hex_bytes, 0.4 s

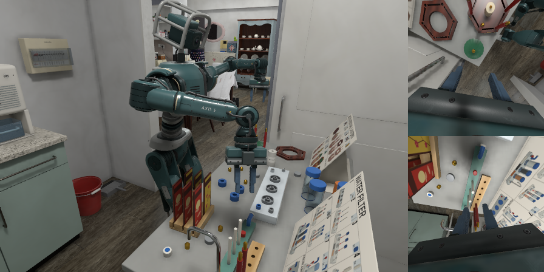R 123 397 591, 0 96 -28, 100 1 2, 30. L 325 324 1415, 0 100 0, -98 0 21, 60. Base. Camera 1436, 0 37 93, 100 -1 0

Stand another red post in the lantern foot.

37876298D8A570F9F3BA3800800800800800800738800800800
